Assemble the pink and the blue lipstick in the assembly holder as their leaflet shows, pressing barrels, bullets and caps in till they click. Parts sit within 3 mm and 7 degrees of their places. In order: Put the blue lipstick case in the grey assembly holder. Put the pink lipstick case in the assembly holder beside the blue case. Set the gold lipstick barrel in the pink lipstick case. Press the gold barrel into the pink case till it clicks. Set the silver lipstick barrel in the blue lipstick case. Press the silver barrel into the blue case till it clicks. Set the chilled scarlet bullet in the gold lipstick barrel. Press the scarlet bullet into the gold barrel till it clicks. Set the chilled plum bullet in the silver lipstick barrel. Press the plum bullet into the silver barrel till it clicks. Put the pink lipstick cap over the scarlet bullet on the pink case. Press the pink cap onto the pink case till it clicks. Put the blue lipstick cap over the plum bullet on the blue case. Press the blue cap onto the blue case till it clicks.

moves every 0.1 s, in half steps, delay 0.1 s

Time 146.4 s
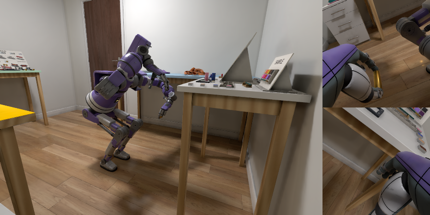C515 R495531472500600500590500457096t515488623i521606624m504606625r487607622e428529444 L502612583472596500538511592013t513461624i522410625m506456575r490460566e496542664

R500500500 L498500480
L495502456498500498500
L492504436498500496500
L492504422497498494500
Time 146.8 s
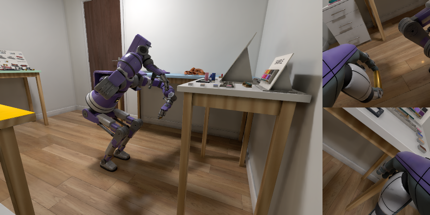C515 R495531472500600500590500457096t515488623i521606624m504606625r487607622e428529444 L501613575474596499539511592013t513461624i522410625m506456575r490460566e500544660

L491502408495498493500
L490496400493500493500e547516438
L492484398493500493500
L496470400495498493500
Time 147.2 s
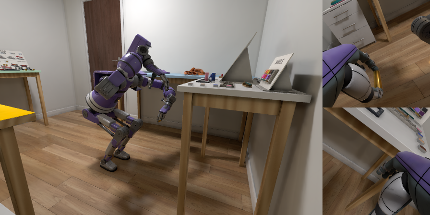C515 R495531472500600500590500457096t515488623i521606624m504606625r487607622e428529444 L499613556478597496539513591013t513461624i522410625m506456575r490460566e508548650

L501450409495498493500
L507434423495498495500
L510418436493498495500e525468457
L512406450493498493500e520458467
